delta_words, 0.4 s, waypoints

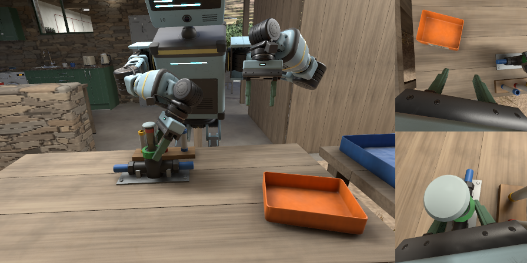R -143 296 596, -53 81 -23, -40 0 92, 58. L 183 161 640, -9 92 -37, -97 0 25, 58. Camera 380, -1 36 93, 100 3 0

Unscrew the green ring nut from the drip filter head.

R left 4 up 1 tipnear 1 ccw 40 close 14 L right 0
